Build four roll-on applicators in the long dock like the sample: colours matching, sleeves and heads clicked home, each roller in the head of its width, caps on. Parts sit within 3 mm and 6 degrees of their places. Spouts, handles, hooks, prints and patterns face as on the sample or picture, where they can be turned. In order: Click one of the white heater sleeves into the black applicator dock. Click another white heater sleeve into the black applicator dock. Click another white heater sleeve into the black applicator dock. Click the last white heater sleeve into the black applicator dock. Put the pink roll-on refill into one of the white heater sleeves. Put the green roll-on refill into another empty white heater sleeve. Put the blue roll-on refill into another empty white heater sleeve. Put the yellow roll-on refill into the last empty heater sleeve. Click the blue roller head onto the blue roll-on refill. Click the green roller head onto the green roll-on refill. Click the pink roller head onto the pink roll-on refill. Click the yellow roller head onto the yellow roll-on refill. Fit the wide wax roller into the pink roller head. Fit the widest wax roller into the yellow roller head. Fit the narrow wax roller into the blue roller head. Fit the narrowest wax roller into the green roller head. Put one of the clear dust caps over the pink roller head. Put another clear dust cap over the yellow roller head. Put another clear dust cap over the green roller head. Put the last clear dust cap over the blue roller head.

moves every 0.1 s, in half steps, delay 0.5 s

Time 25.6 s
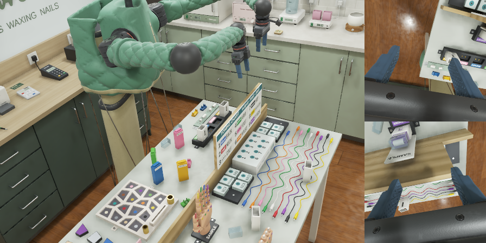C535 R558730672515598490552500585076e487652570 L587719721500600500448500414076e559667845

R544534409504532503500
R546540410503534501500e494534487
R547542412503534501500e498532492
R549542411504534503500e498536490
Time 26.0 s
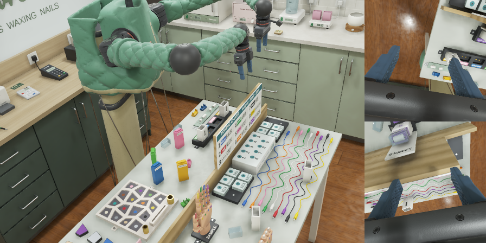C535 R561731668514599489558501582063e486653569 L588719722500600500448500414076e559667845

R546542410504532503500e501538493
R545544413503532501500
R545544413503532501500
R544546414503532501500
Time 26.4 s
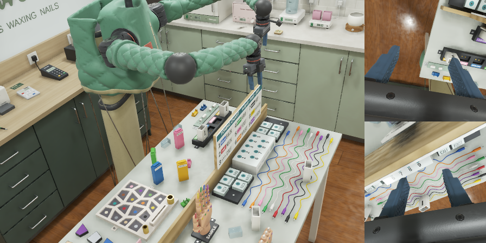C535 R571739649509599489575500566052e482659564 L587719721500600500448500414076e559667845

R545544413504532500500
R546544415504532500500
R547544416502532499500
R547548416502532499500e529538520
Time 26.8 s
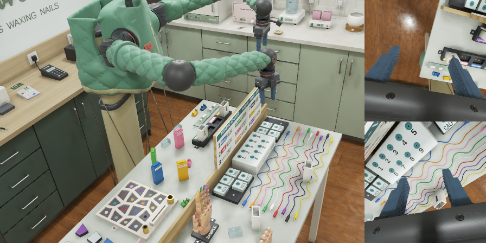C535 R582748630504599490589501545052e480665561 L587719721500600500448500414076e559667845

R549548415504532498500e532542522
R545548417504532498500e536548525
R545550417504532498500e538548529
R545554417504532498500
